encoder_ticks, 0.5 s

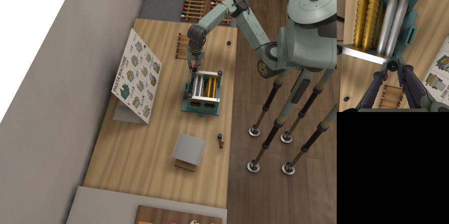R joints 56 114 -70 113 -60 98 -43, 621 54 144, 0 0 -100, 96 29 0, 23. Torso joints 549. Base. Camera 561 1107 1387, 10 -52 -85, -99 -16 -2
2680,3340,1257,3334,1361,3165,1560,23,549,0,0,2048

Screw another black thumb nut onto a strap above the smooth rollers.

2681,3347,1253,3332,1368,3159,2346,0,549,0,0,2048
